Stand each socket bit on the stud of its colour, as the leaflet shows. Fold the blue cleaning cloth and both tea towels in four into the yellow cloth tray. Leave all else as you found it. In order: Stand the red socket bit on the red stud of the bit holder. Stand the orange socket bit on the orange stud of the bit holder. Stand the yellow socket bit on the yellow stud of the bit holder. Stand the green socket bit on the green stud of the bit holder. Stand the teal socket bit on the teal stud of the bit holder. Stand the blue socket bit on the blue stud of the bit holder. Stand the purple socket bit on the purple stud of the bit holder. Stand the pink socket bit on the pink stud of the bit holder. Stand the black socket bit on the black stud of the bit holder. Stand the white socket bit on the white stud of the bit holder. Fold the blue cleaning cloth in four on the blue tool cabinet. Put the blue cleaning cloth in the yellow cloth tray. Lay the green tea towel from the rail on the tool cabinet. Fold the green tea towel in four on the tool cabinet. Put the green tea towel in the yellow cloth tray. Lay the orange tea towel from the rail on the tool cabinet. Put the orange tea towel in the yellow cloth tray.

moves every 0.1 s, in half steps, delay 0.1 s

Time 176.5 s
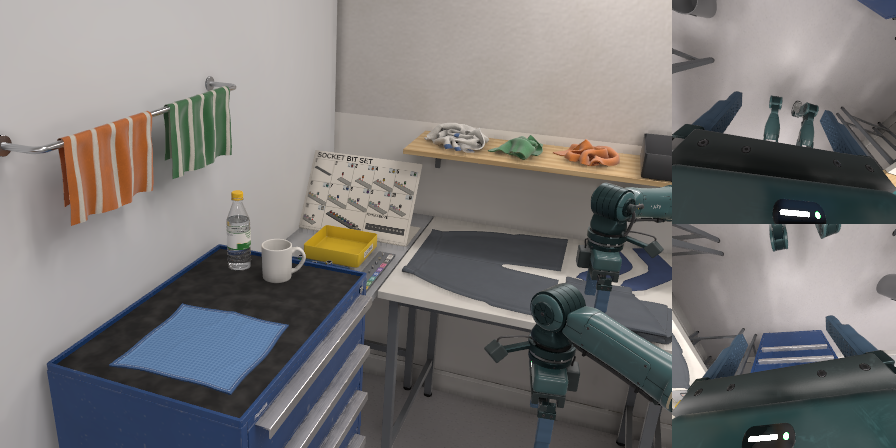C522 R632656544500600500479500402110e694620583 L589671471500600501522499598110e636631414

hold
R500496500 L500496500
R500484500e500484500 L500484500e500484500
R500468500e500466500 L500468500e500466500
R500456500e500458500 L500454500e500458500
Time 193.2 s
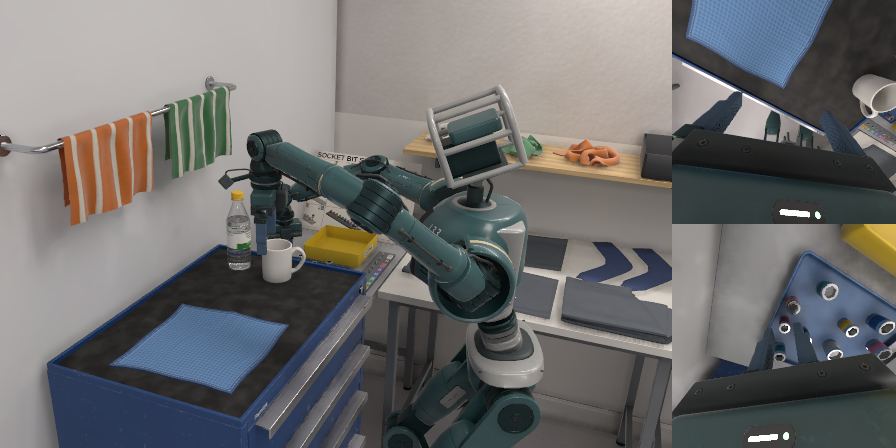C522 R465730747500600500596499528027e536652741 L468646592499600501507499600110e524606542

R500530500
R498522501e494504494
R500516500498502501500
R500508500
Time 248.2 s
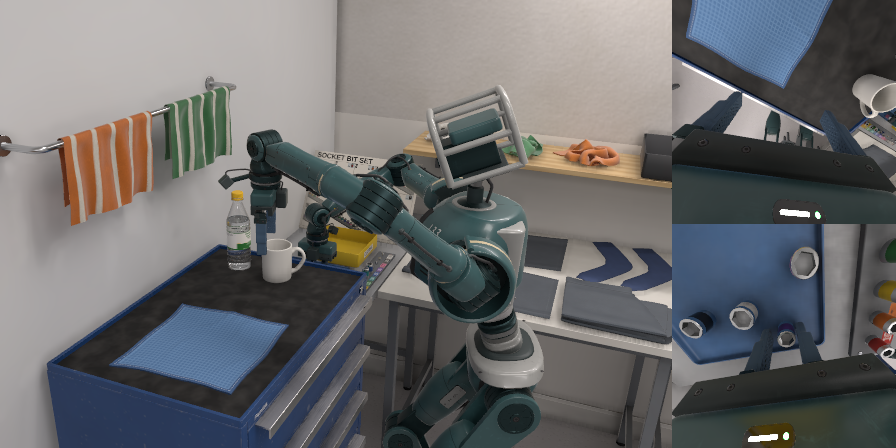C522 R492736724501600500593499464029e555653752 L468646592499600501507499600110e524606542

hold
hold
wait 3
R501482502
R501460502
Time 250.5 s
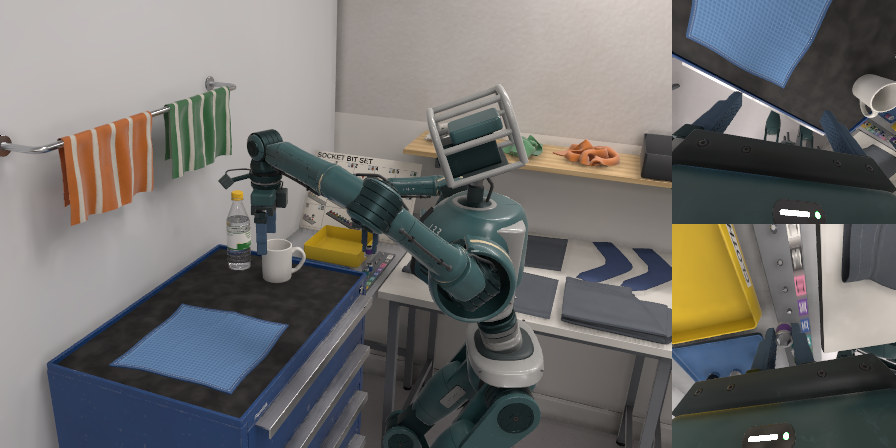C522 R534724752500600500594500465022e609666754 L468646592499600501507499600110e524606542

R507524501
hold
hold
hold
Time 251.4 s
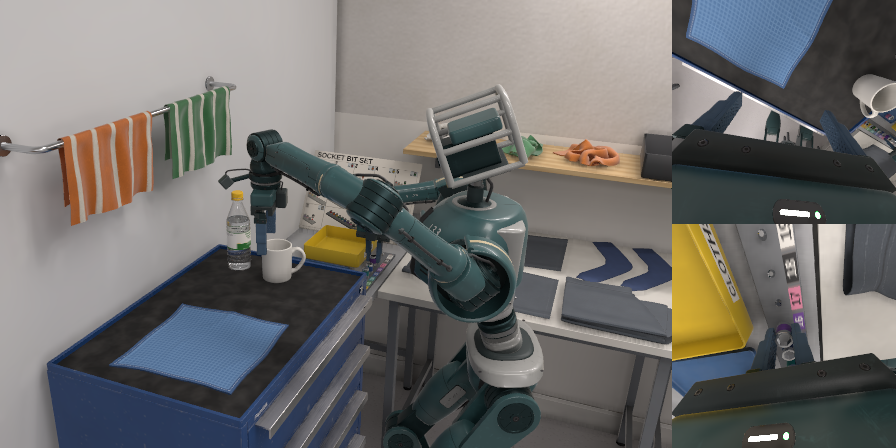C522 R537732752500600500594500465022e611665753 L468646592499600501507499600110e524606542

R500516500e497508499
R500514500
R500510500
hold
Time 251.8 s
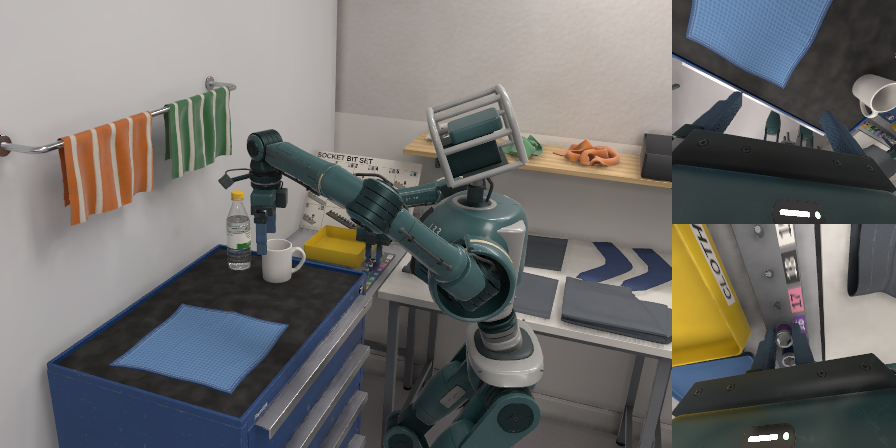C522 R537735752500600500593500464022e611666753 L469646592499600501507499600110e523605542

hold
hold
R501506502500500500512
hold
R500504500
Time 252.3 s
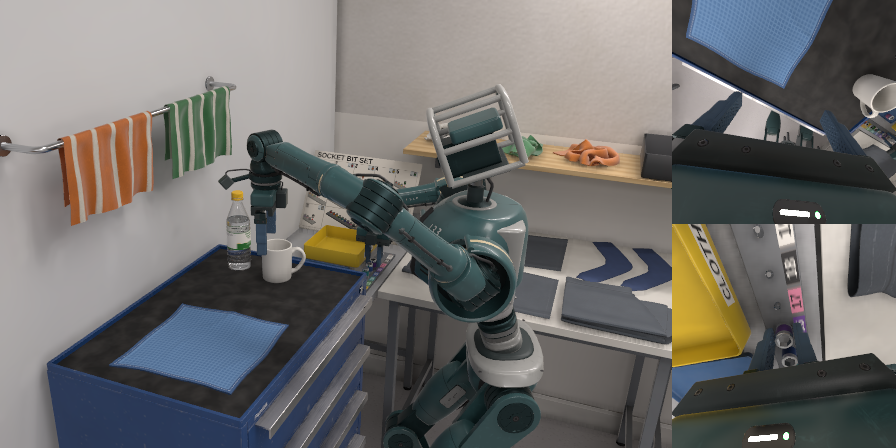C522 R537735752500600500593500464030e611666753 L468646592499600501507499600110e523606542

hold
hold
hold
R500482500
R500462500
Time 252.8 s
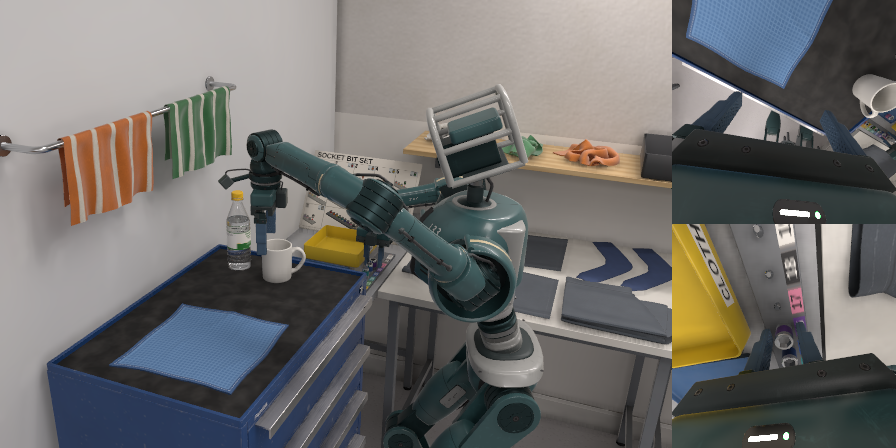C522 R537735752500600500593500464034e611666753 L468646592499600501507499600110e524606542

R496446500
R487438498499498498500
R470450487
R453468475
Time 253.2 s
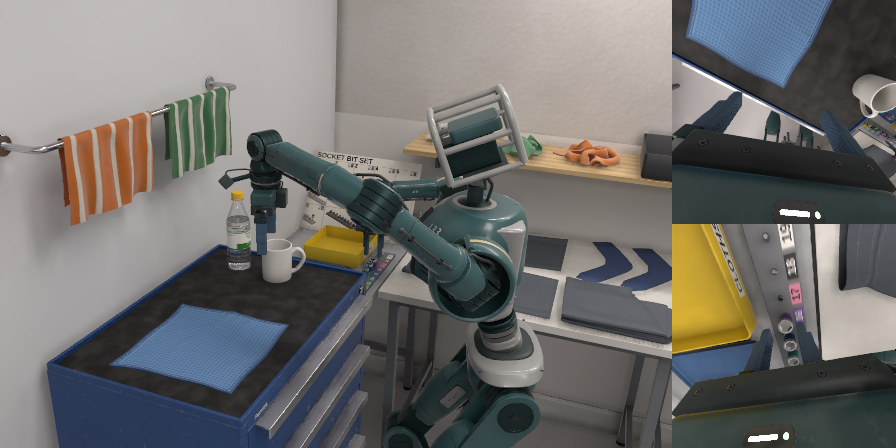C522 R536724752500600500594500465034e611666753 L468646592499600501507499600110e524606542

R441488466
R435500460
R432504455
R433506456
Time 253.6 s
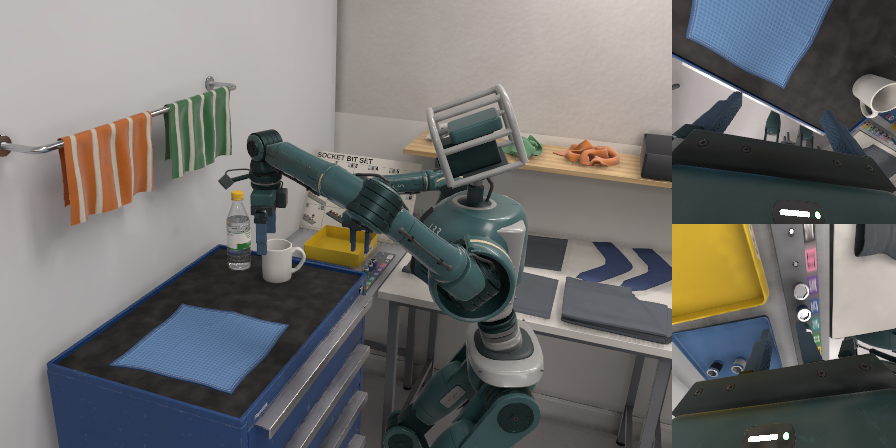C522 R524720745500600500594499465034e597661757 L468646592499600501507499600110e524606542

R440516464
R446526475
R460530490
R477528499
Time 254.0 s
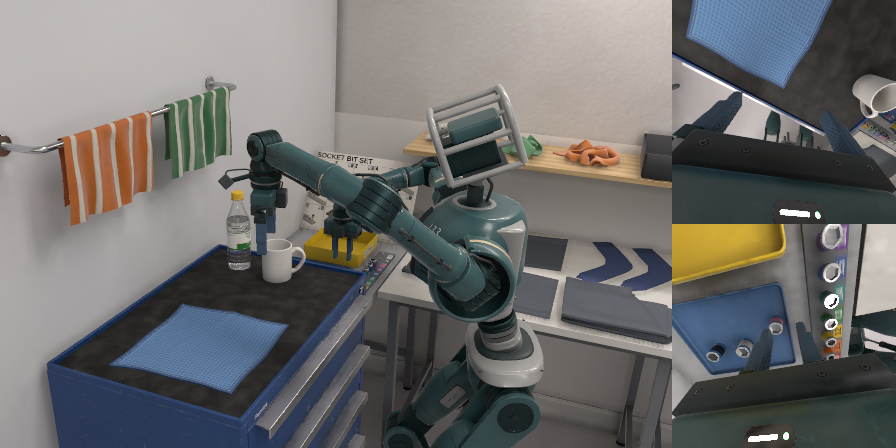C522 R510724737501600500594499465034e580656758 L468646592499600501507499600110e524606542

R490518503
hold
hold
hold
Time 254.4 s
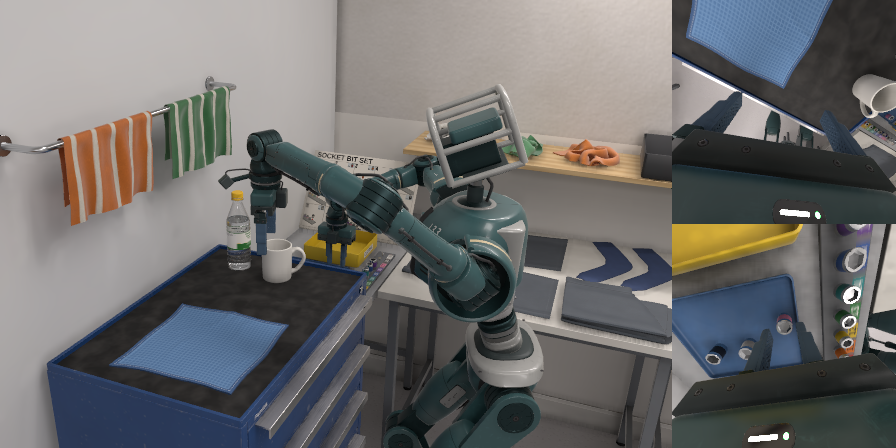C522 R507728737500600500594499465034e576655758 L468646592499600501507499600110e524606542

R498504501
R498510501
R498518501501502502500
R501524502
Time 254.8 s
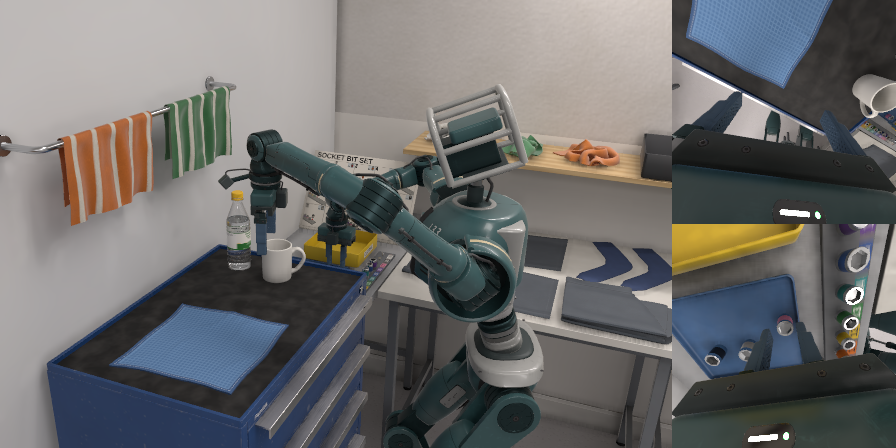C522 R507729737500600500594500465034e576655758 L468646592499600501507499600110e524606542

R501524502
R500524500
R500520500
R500512500
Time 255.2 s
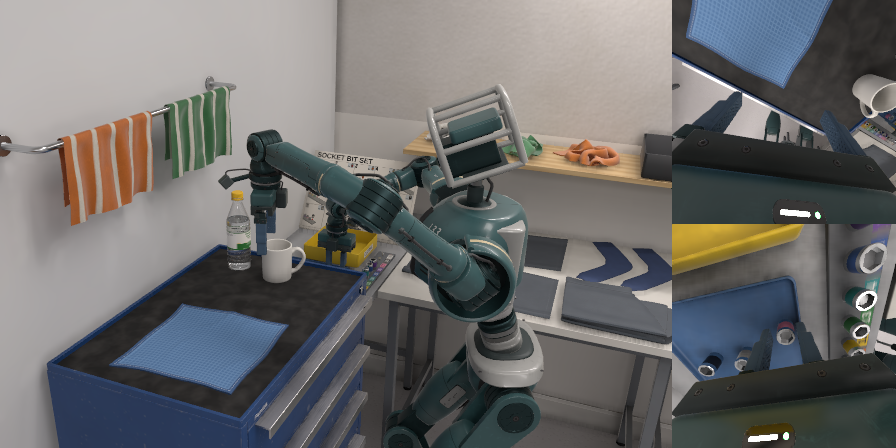C522 R507735738500600500593500464034e575656758 L468646592499600501507499600110e524606542

R500506500
hold
hold
R499500498500500500466
hold
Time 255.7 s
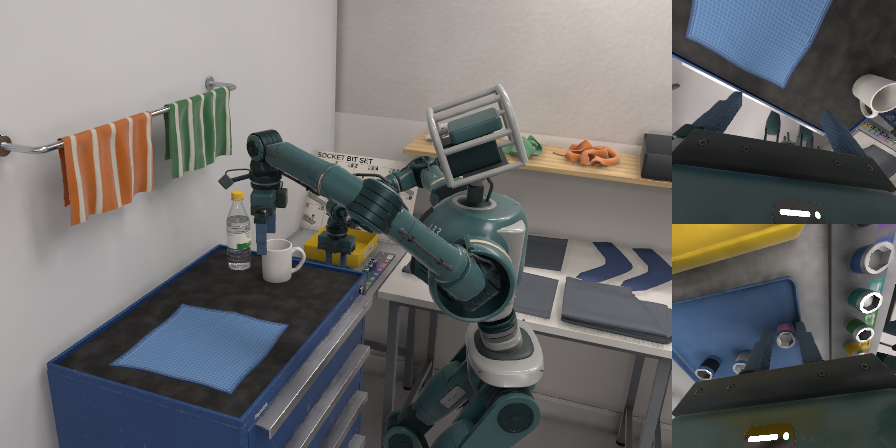C522 R507736738500600500593501464034e575656758 L468646592499600501507499600110e524606542

R500500500
hold
hold
hold
R500482500
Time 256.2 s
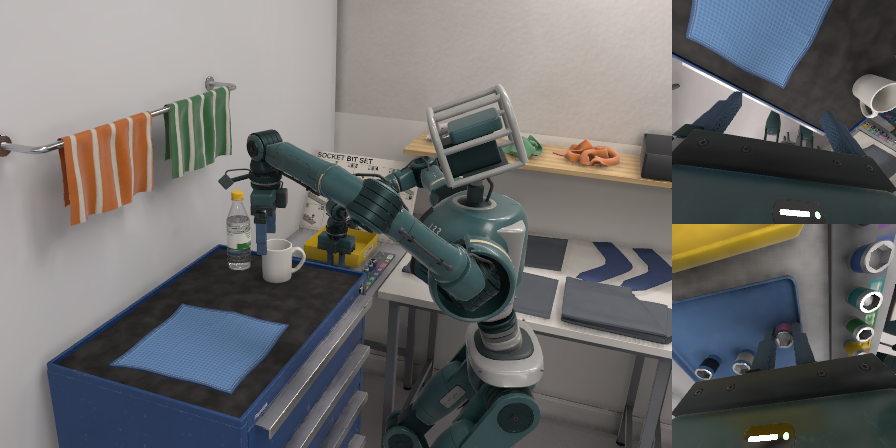C522 R507736738500600500593501464023e575656758 L468646592499600501507499600110e524606542

R500460500
R503438501499498498500
R508426502
R524436510
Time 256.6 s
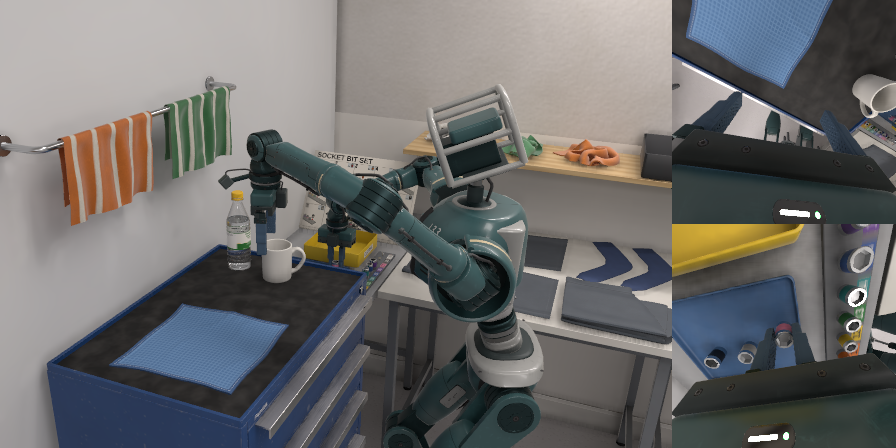C522 R507728738500600500594500465023e577656758 L468646592499600501507499600110e524606542

R542460518
R555480534
R562496548e576530493
R566502555e578538490
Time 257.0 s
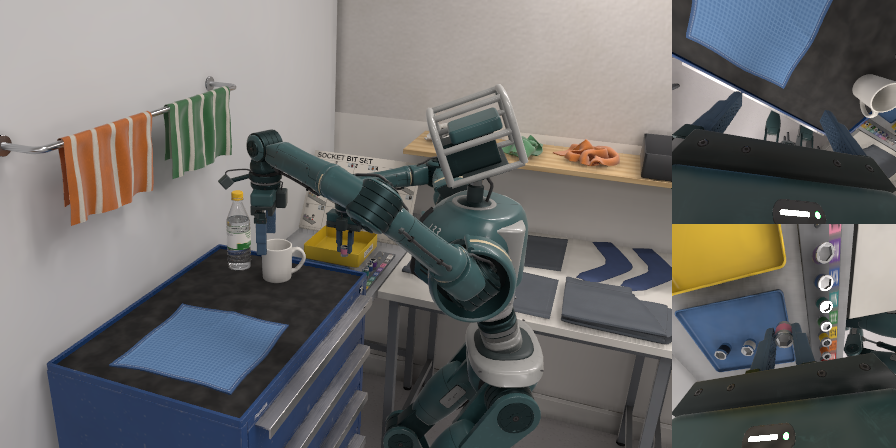C522 R515718742500600500594500465023e588657758 L468646592499600501507499600110e523606542

R564502556
R563504554
R565510554
R556526540
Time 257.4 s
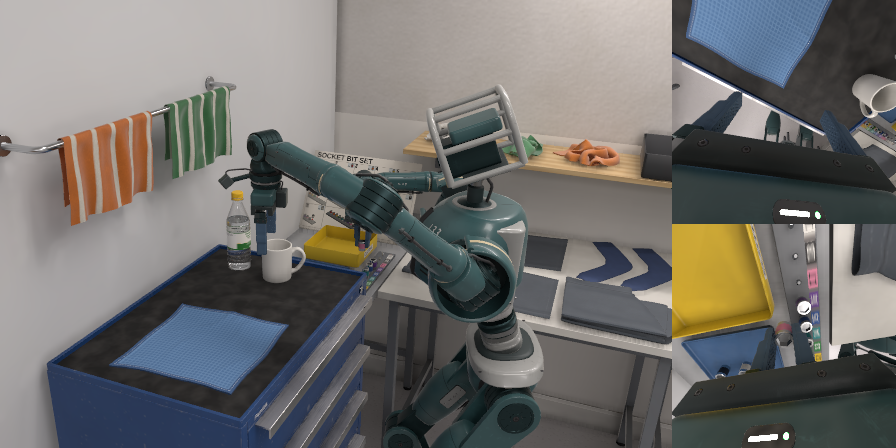C522 R529719754500600499594500465023e604664755 L468646592499600501507499600110e524606542

R544542526e539516484
R528544514e526512489
R516538505e512508493
R507522501
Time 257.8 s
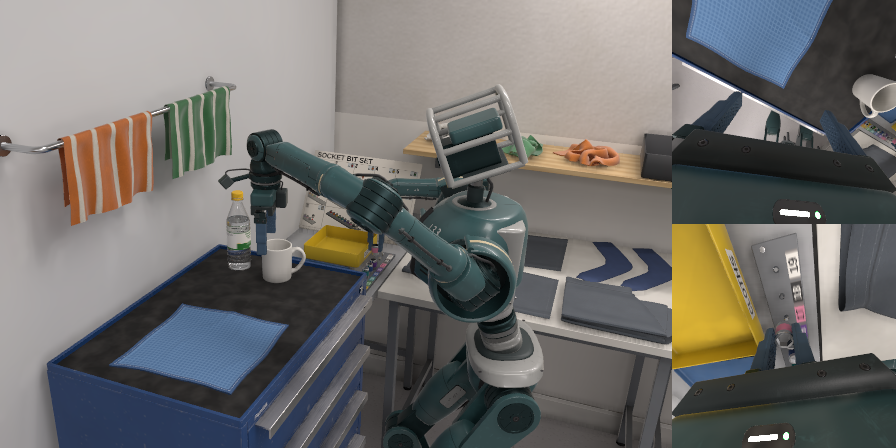C522 R539727761500600499594499465023e613668752 L468646592499600501507499600110e524606542

hold
hold
R502502499
R502506499
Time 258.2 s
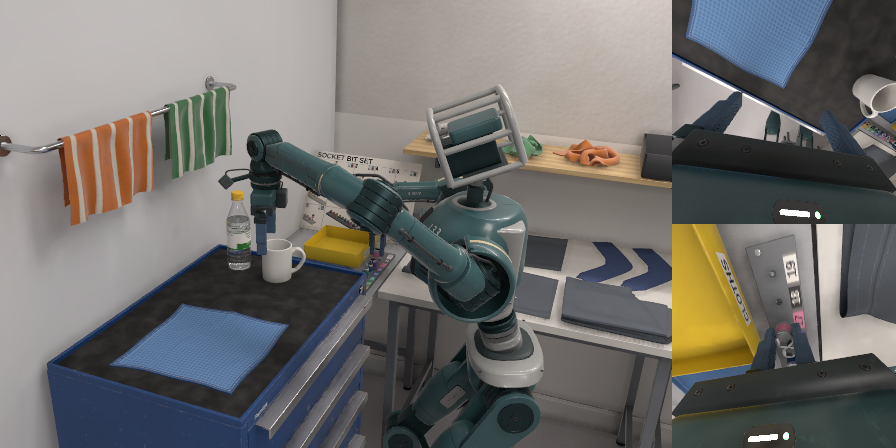C522 R540729761500600500594499465023e614668751 L468646592499600501507499600110e524606542

R502510499
R502512499501500502500
R500512500
R500512500
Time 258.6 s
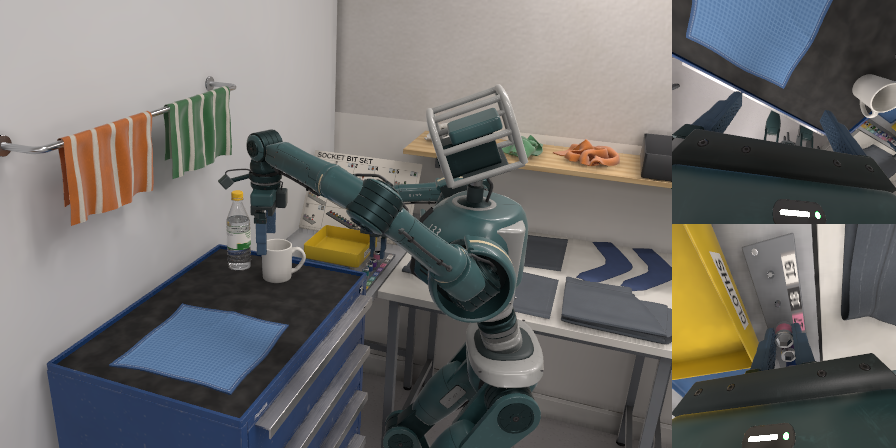C522 R541732761500600500594500465023e615668751 L468646592499600501507499600110e524606542

R500514500
R502516499
R503512501
R503508501
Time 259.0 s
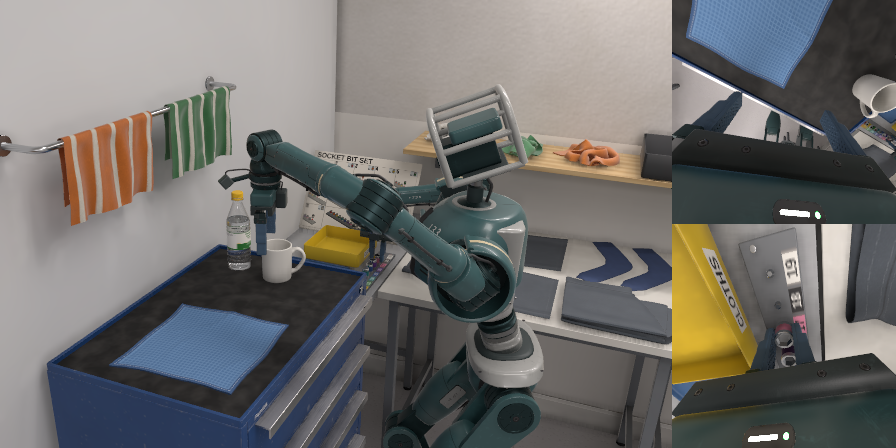C522 R540735761499600500594501465023e614668751 L468646592499600501507499600110e524606542

hold
hold
R503508501499502498512
hold
R503508501500500500500
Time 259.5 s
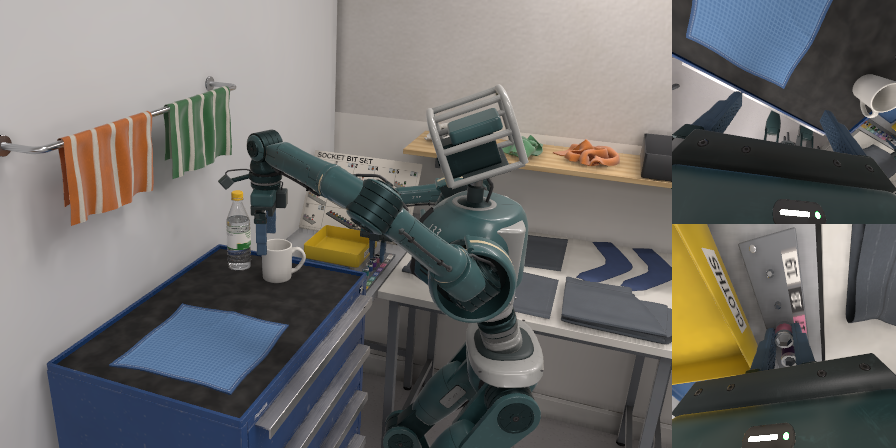C522 R541735761500600500593500465024e614668751 L468646592499600501507499600110e524606542

hold
R500498500
hold
hold
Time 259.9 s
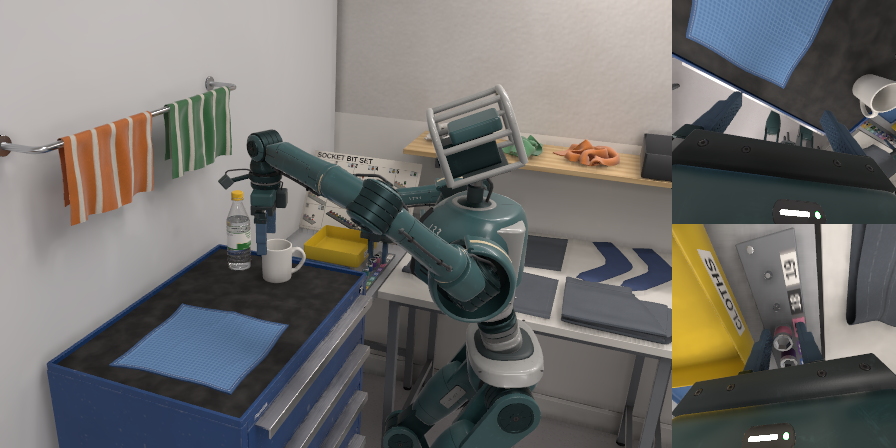C522 R541736761500600500594500465035e614668751 L468646592499600501507499600110e524606542

hold
R500482500
R500462500
R496446500e502502499
R487436498e488502504
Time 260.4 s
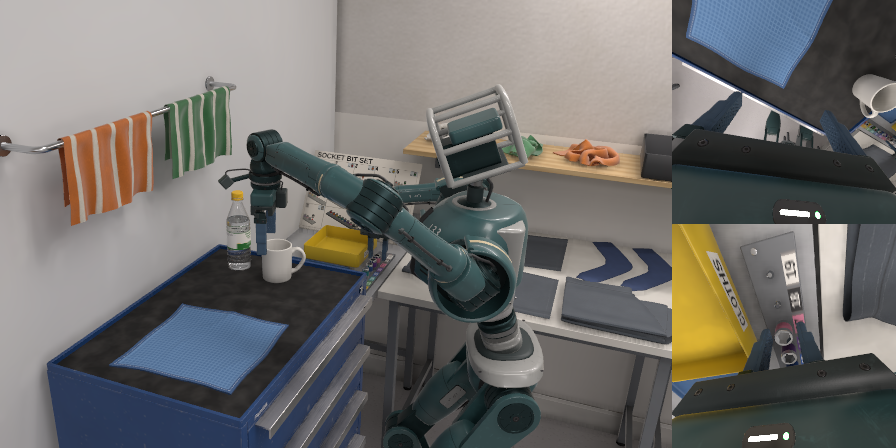C522 R541732761500600500593500464035e615668751 L468646592499600501507499600110e524606542

R467448493e466494514
R448468487
R433486481
R424498477
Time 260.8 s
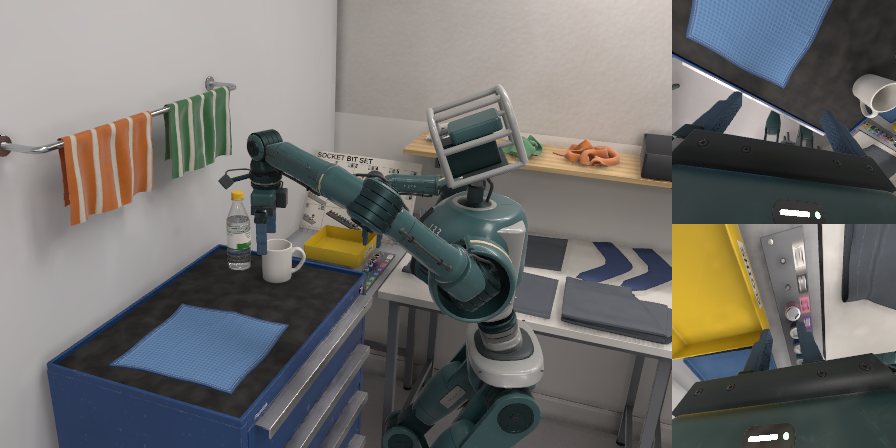C522 R534721759500600500593500464035e609666754 L468646592499600501507499600110e524606542

R423502475
R423502475
R423502475500500500500
R423502475
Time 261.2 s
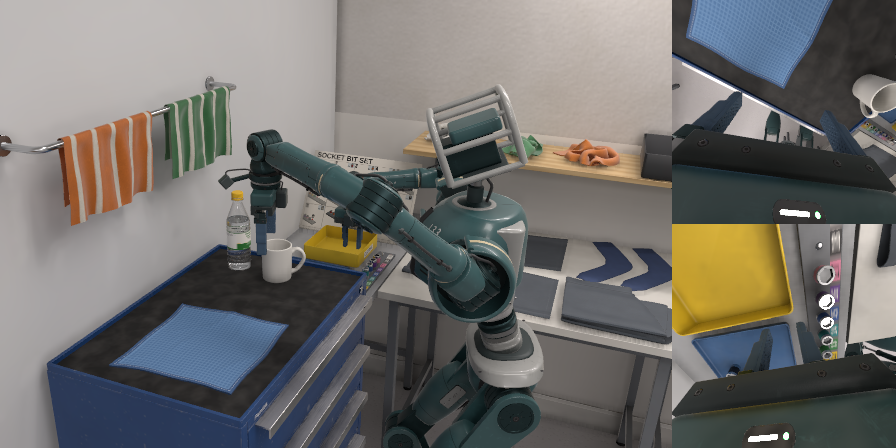C522 R517720754500600500593500464035e592659758 L468646592499600501507499600110e524606542

R423502475
R422500474e415470489
R422500474
R421500476
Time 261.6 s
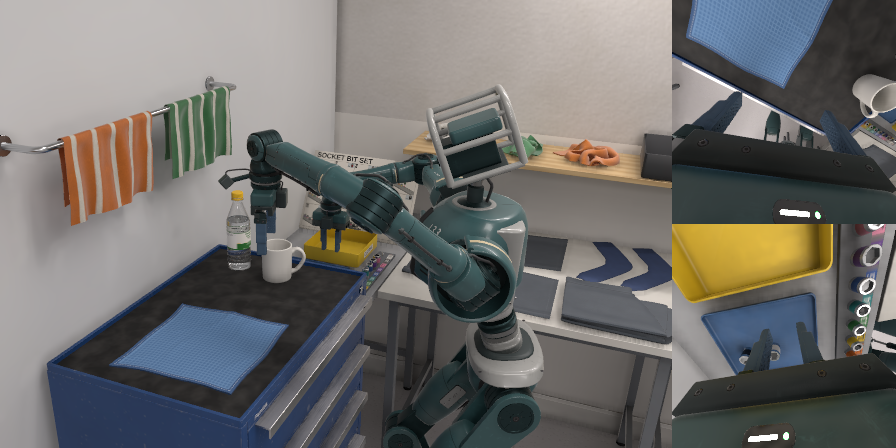C522 R500721749501600500593499464035e573653757 L468646592499600501507499600110e524606542

R423504475
R424504477
R431514481
R440524489
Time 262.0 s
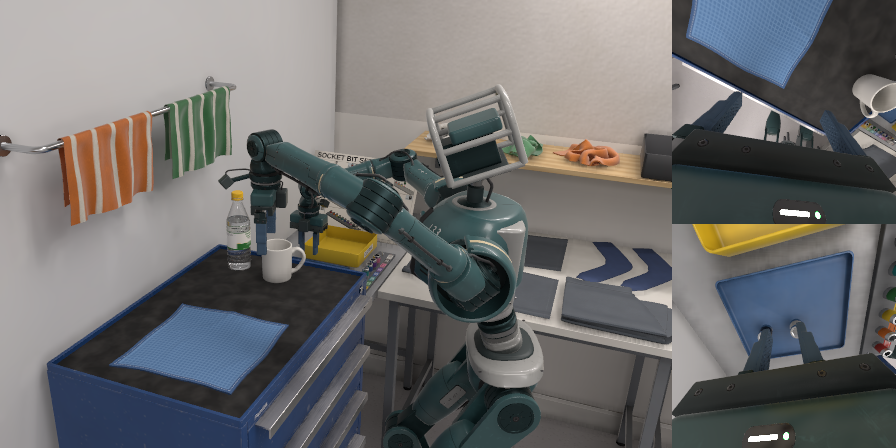C522 R483721743500600500593500464035e555649752 L468646592499600501507499600110e524606542

R455530497
R474530503
R489518501
hold
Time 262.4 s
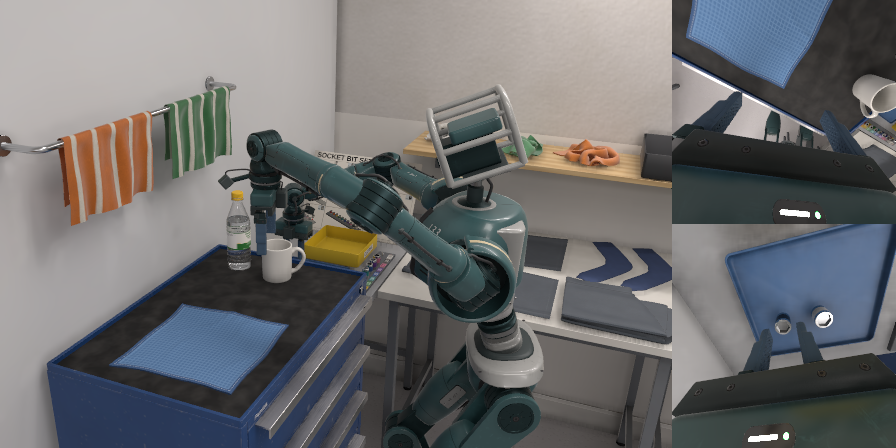C522 R473728742500600500593500464035e544651747 L468646592499600501507499600110e524606542

R500500500
hold
hold
R500504500
R500510500
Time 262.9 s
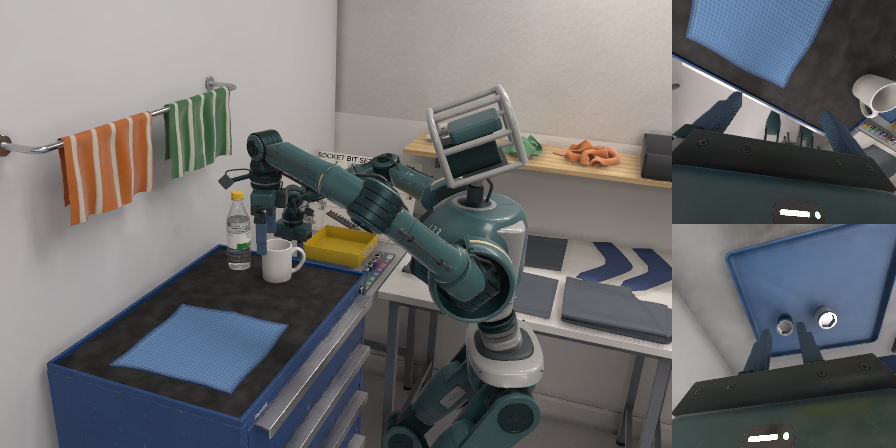C522 R472728742500600500593500464035e544651746 L468646592499600501507499600110e524606542

R499518498
R501522497
R502524499
R500524500
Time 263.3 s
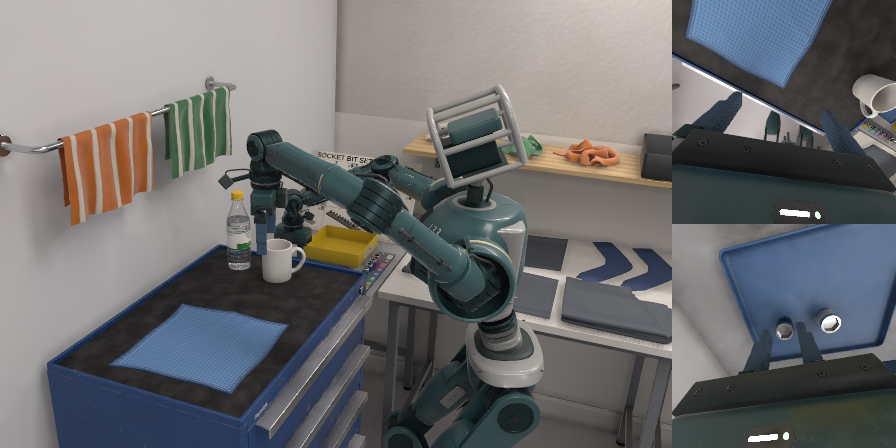C522 R472732742500600500593500464035e543653746 L468646592499600501507499600110e524606542

R500520500
R500514500
hold
hold
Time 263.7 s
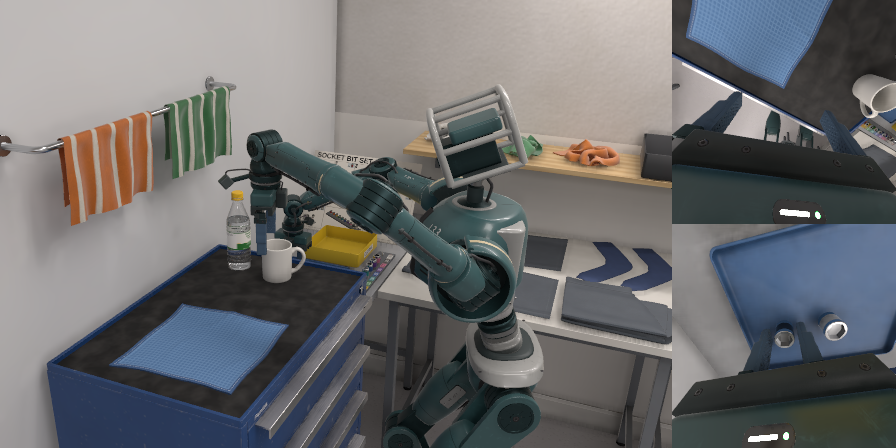C522 R472736742500600500593500465035e542655746 L468646592499600501507499600110e524606542

hold
R500500500500500500465
hold
hold
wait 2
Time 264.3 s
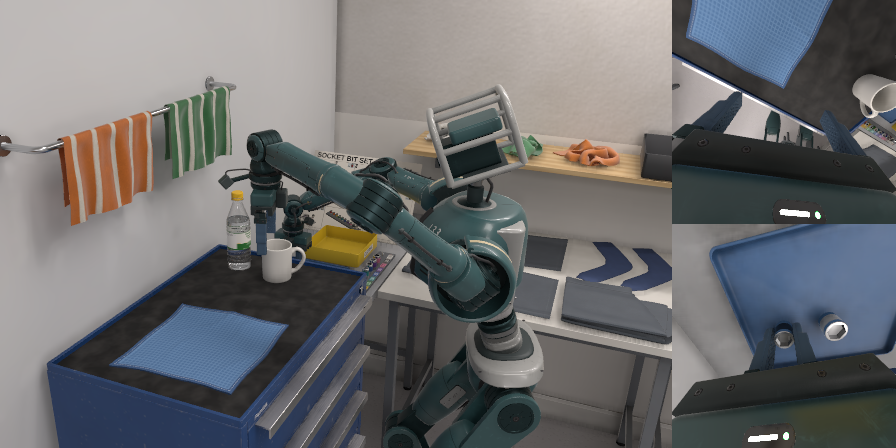C522 R472736742500600500593500465025e542655746 L468646592499600501507499600110e524606542

hold
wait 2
R500482500
R500462500e504480503
R502438499
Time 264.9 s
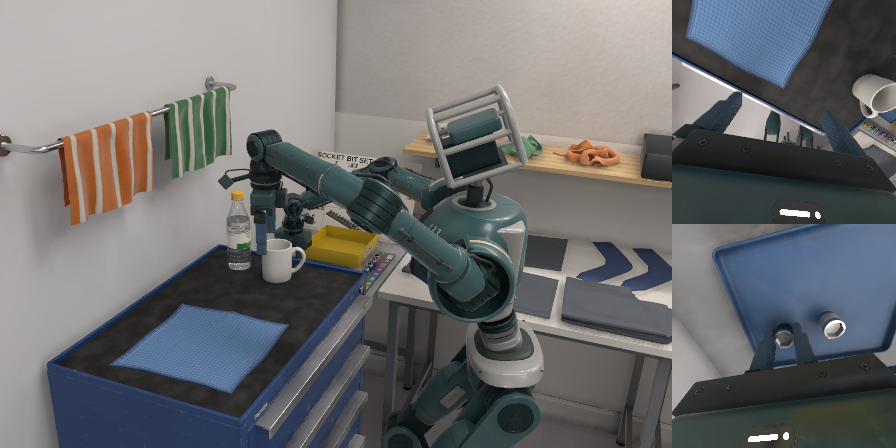C522 R472734742500600500594500465024e543654746 L468646592499600501507499600110e524606542

R507428501499500498500
R522436504
R540454508
R560476518
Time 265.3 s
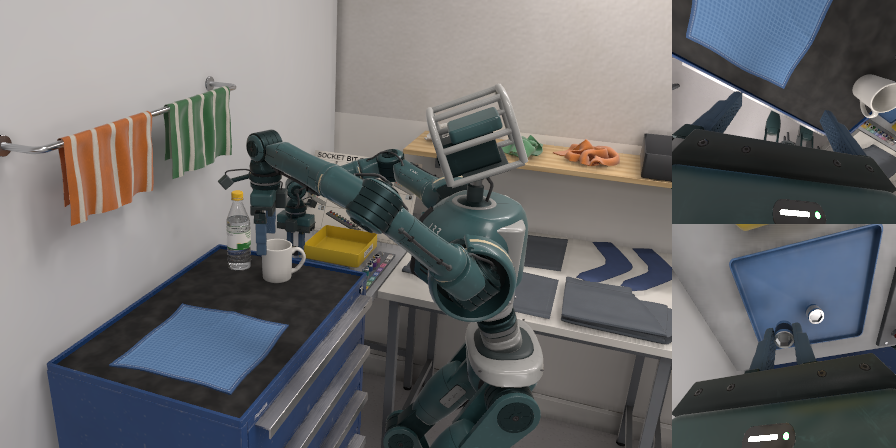C522 R476720742500600500593500465024e547649748 L468646592500600501507499600110e523605542

R572492527
R578500531
R579502533
R577500534
